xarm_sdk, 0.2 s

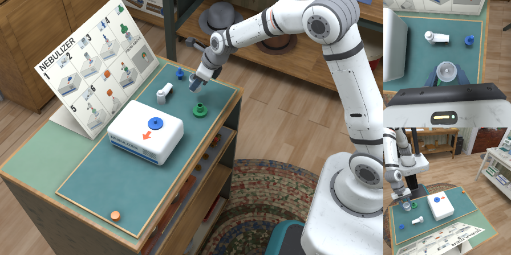R 648 -167 100, 42 2 -91, 8 -100 1, 40. Camera 242 732 1105, 26 -56 -79, -91 -41 -1
arm.set_servo_cartesian([647.7, -166.6, 100.3, 179.1, -24.7, 4.7])
arm.set_gripper_position(309)

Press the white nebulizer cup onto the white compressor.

arm.set_servo_cartesian([657.0, -116.7, 127.3, 179.6, -24.5, 7.0])
arm.set_gripper_position(232)
